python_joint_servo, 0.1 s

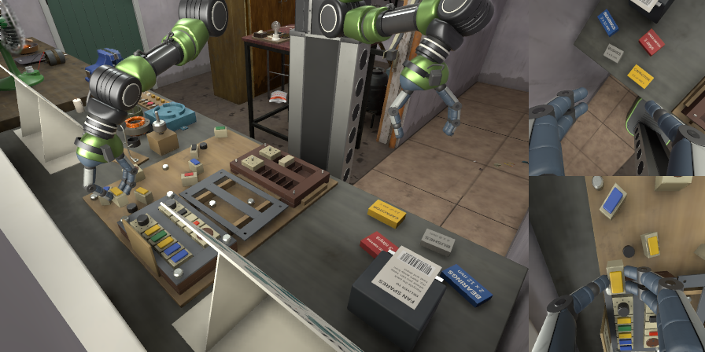R joints -10 23 60 -16 -46 -155, 663 -145 100, 0 0 -100, -99 15 0, 18, tips 0 -18 145, 12 17 146, -12 17 146. L joints 65 -28 134 33 -114 53, 232 395 216, 17 27 -95, 39 -90 -19, 80, tips 0 49 146, 12 -48 147, -12 -48 147. Torso joints 841. Base. Camera 941 479 558, -66 -48 -59, -57 82 -3
right.servo_j([-0.166, 0.407, 1.043, -0.277, -0.796, -2.700])
right.gripper.move(0.018)
right.move_thumb(0.000, -0.018, 0.145)
right.move_index(0.012, 0.017, 0.146)
right.move_middle(-0.012, 0.017, 0.146)
left.servo_j([1.128, -0.485, 2.334, 0.581, -1.985, 0.931])
left.gripper.move(0.080)
left.move_thumb(0.000, 0.049, 0.146)
left.move_index(0.012, -0.048, 0.147)
left.move_middle(-0.012, -0.048, 0.147)
torso.move(0.841)
base.move(0.000, 0.000, 0.000)

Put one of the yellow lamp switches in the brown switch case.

right.servo_j([-0.263, 0.378, 1.111, -0.570, -1.048, -2.141])
right.gripper.move(0.003)
right.move_thumb(0.000, -0.009, 0.142)
right.move_index(0.012, 0.010, 0.144)
right.move_middle(-0.012, 0.010, 0.144)
left.servo_j([1.125, -0.484, 2.333, 0.581, -1.985, 0.933])
left.move_thumb(0.000, 0.048, 0.146)
